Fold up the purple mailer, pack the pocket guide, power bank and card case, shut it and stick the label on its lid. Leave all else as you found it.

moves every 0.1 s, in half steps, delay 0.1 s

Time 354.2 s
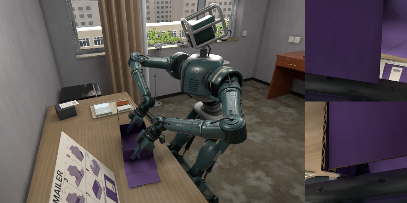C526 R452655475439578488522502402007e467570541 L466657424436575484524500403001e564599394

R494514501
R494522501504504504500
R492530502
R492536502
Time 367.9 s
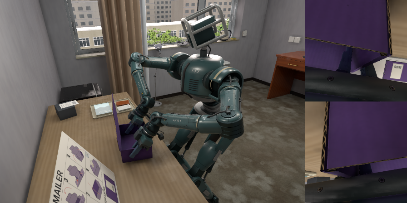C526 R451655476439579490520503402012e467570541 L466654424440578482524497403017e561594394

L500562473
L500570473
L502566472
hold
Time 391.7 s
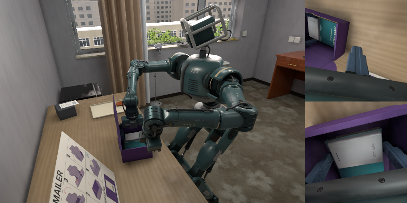C526 R464656462498600499598502521105e468579535 L490627403492591541518542411000e569585392

R503450501501500502505
R502422504
R506412513500500500500e500446522
R512418550e489438557
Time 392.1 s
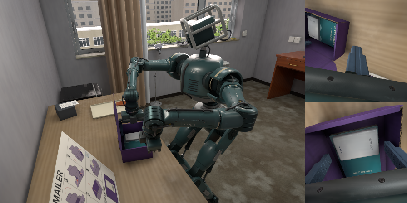C526 R465646463497600499598503521110e468574536 L490627403492591541518542411000e569585392

R514436589e479442591
R499462617e474460614
R481486626e475482624
R468498628501498497500e482496625
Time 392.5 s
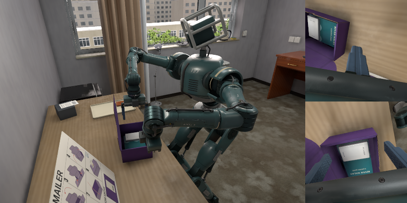C526 R466632480497600499598503521110e464562554 L490627404492591541518542411000e569585392

R461500627502496499500e492502627
R456502625502496499500e502508624
R450502624502496499500e512514622
R447502621e520520615
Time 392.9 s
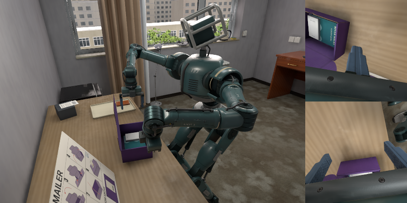C526 R459631507497600498597503523110e463562582 L490627403492591541518542411000e569585392

R445502622502498499500e529522611
R445502622502496499500e535526605
R445502622503496501500e540532596
R447506621501496502500e545528585
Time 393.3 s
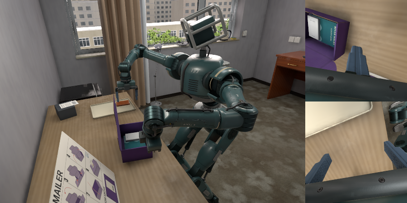C526 R447631534498600498597502525110e469567607 L490627403492591541518542411000e569585392

R446512619
R445522617503498501500
R446534615503498501500
R453540602
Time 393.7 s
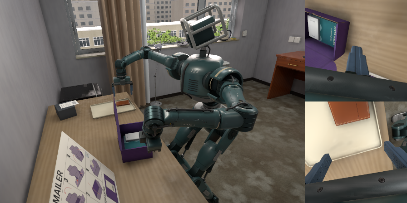C526 R436634560498600498596503528110e479575624 L490627403492591541518542411000e569585392

R461538587
R476524550
R492508515
hold
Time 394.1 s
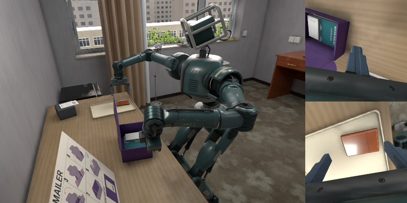C526 R428641579498600498596502528110e485581630 L490627404492591541518542411000e569585392

hold
hold
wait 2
R499498498
hold
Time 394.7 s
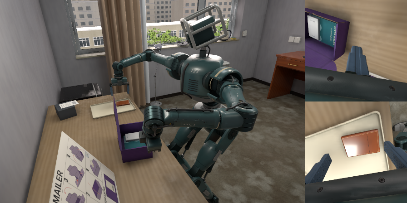C526 R428641579498600499596503528110e485581630 L490627403492591541518542411000e569585392

hold
hold
R509538491
R518572482e492504493
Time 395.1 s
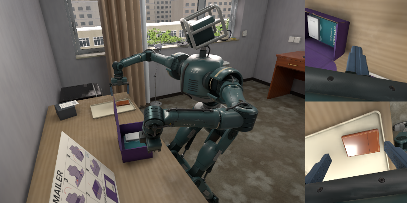C526 R428642578497600499596503528110e485581630 L490627403492591541518542411000e569585392

R514572484
R506552490
R503542496500502500500
R502534499e497512499
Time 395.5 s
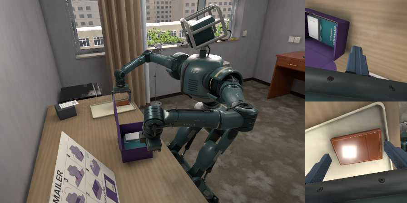C526 R431656575497600499596503528110e483582628 L490627403492591541518542411000e569585392

R500526500498500501476e497516499
hold
R497526499
hold
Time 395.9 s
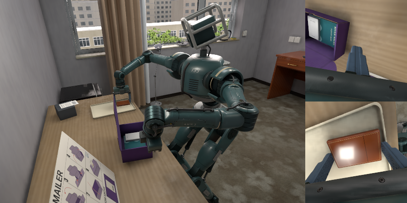C526 R432657575501600500596499528099e481583627 L490627404491591541518542411000e569585392

hold
hold
R492504497
R490484498496502509511
R490466503
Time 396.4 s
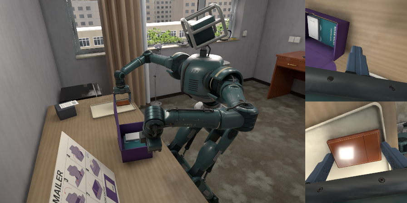C526 R431657575500600500596500528099e482583628 L490628403492591541518542411000e569585392

R496456511
R497456513499500503500
R495460512
R497476508
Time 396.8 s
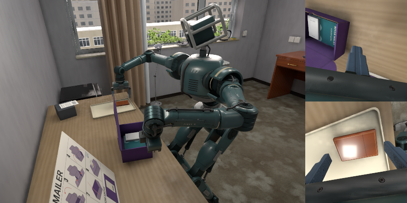C526 R431648577498600499596503527110e485583630 L490627403492591541518542411000e569585392

hold
R500500500
hold
R499506498
R498534487
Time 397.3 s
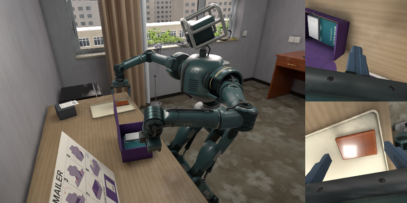C526 R430646578498600499596503527110e485583631 L490627403492591541518542411000e569585392

R498562479
R498566483
R499552494
R500528500e495498494
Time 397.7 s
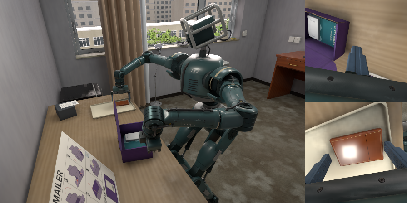C526 R430658575498600499596502527110e482584628 L490627403492591541518542411000e569585392

hold
hold
R501506502498500501476
hold
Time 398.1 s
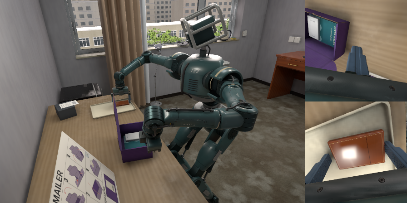C526 R430659575498600499596502527110e481583627 L490627403492591541518542411000e569585392

R497506499499500503500
hold
R497506499
hold
hold
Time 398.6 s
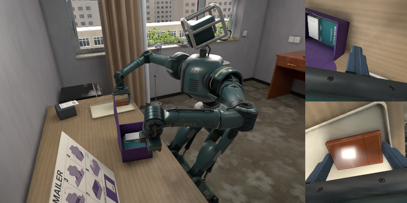C526 R430659575499600499596501527099e481583627 L490627403492591541518542411000e569585392

R499474494
R504438487
R515402472
R524390454
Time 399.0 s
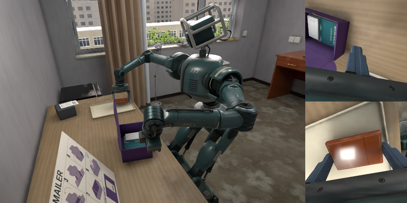C526 R431650573497600499596503527099e482583628 L490627403492591541518542411000e569585392

R533408427e480462474
R544436404501502497500
R552464391
R555486383499502498500
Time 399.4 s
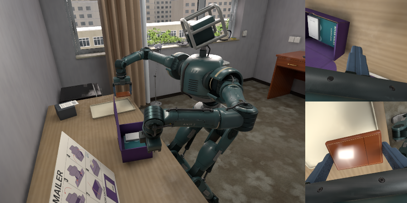C526 R439632555497600499596503526099e478576623 L490627403492591541518542411000e569585392

R554498381497504499500e455470420
R553500379e458470412
R553500379500502500500e460474399
R554502381500502500500e467476389
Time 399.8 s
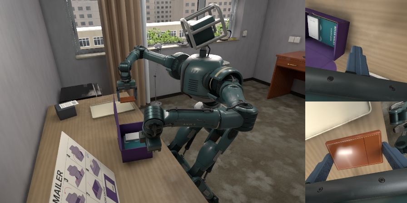C526 R450631529497600499597503524099e468569605 L490627403492591541518542411000e569585392

R552502380e475482387
R549502379497502499500e484488383
R541504376497504499500e492494378
R535506375e501500374
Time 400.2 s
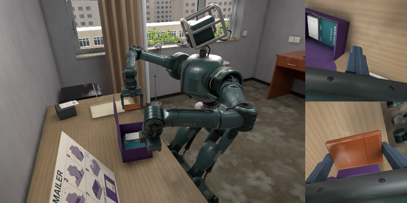C526 R461632502497600499597503523099e462565580 L490627404492591541518542411000e569585392

R530508373e510508374
R525510371498502501500e522512375
R522512370e533520374
R521512373e543526380
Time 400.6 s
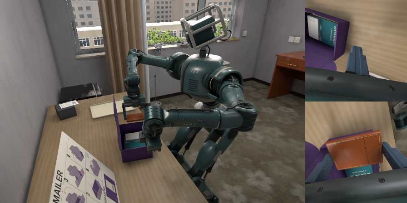C526 R468634474498600500598502521099e464566551 L490627403492591541518542411000e569585392

R516512385e549530393
R510512399e552532404
R502514419e550532421
R494516438
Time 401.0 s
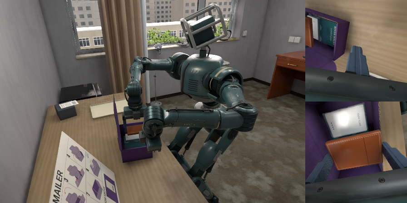C526 R471637450498600500598502521099e474573527 L490627403492591541518542411000e569585392

R492510466
hold
hold
hold
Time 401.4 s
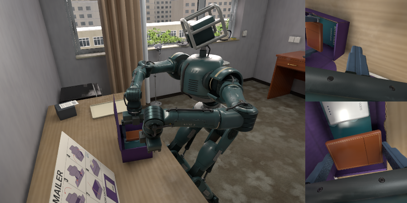C526 R471639443498600499598502521099e480577518 L490627403492591541518542411000e569585392

hold
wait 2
R496500502
hold
hold
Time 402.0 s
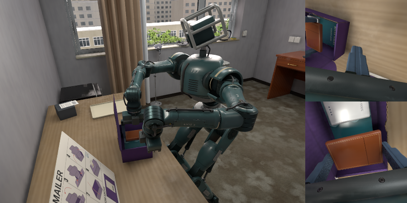C526 R470639444498600499598502521099e480577519 L490627403492591541518542411000e569585392

hold
R495514498
R492530497
R495544498
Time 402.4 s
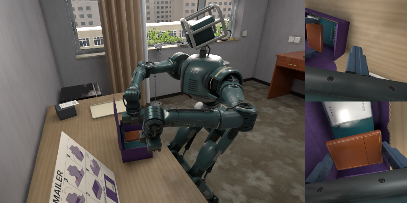C526 R469641444498600499598502521099e480578518 L490627404492591541518542411000e569585392

R497548499
R499550498
R499546498
R500534500
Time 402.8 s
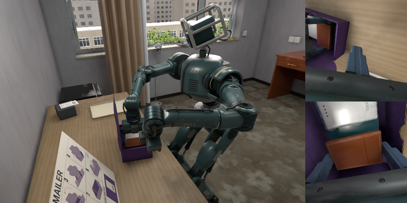C526 R469651443498600499598502521099e480584517 L490627403492591541518542411000e569585392

R498522501
R500512500
R500506500500500500510
R500502500
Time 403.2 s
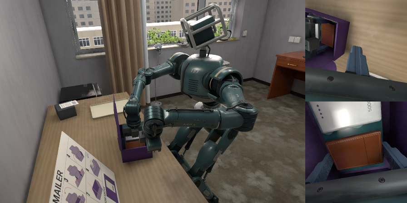C526 R468656443498600499598502521099e481587517 L490627403492591541518542411000e569585392

Re504494498 Le500498500
hold
hold
hold
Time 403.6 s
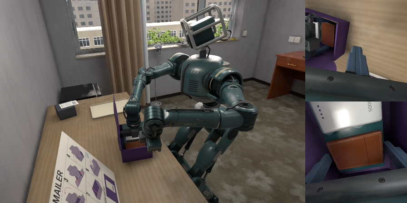C526 R468656443498600499598502521109e481587517 L490627404492591541518542411000e569585392

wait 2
R500476500
R503450501500500500460
R504422503501500502460
R507410510500500500460 L496498500497502504540
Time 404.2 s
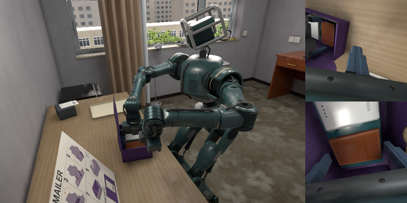C526 R469651443498600499598502521105e480584517 L490627403492591541518542411000e569585392

R516408537500500500460e472432543 L473488505491514527540
R523418567497502499500e455424574 L450476512485526550540
R510442587487510502500e441436606 L444472513481528556540
R491466594479520502500e440454629 L445474510481528556538
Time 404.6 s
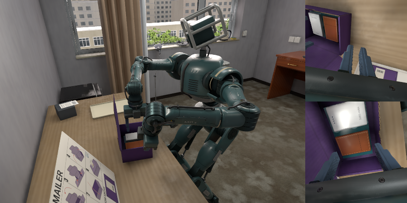C526 R472631451497600498598503521069e475570527 L484625405478590538501539408018e571584391

R481478595469530505500e448466645 L445474510481528556500
R482480594459538507500e462470656 L445472510481528556500
R480478593452544506500e478478661 L445474510480528555500
R473476592447546506500 L449476510481526552500
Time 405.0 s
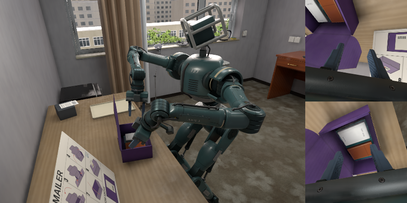C526 R469625471488596476599512497056e464561558 L472619407449579534467519407054e575587391

R458472577447546506500 L463482507488518539500
R438466549448546508500 L483490502496508518500
R424466523451544509500
R425470506456540506500 L500502500500500500500
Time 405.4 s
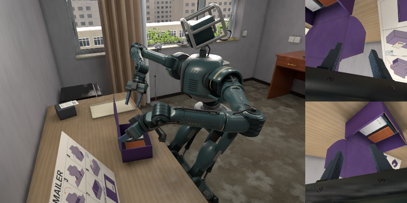C526 R459618488467578447590510458056e464562590 L464615409433565536452500412056e575590391

R445478498469528505500
R474488497486512503500e501506506
hold
hold
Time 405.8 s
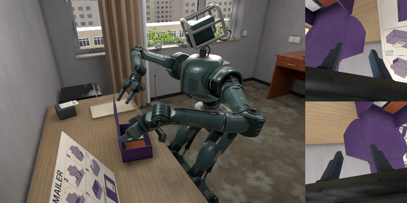C526 R447614489452563439579501439056e465568596 L464615409433565536452500412056e575590391

hold
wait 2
R502502499
R502502499500502500500
hold
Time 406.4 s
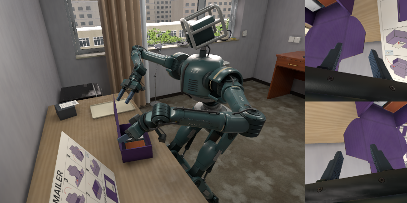C526 R447614489452563439579501439056e465567596 L464615409433565536452500412056e575590391

hold
R482520487 L480518510
R467536474 L461536520
R468536471 L462538522
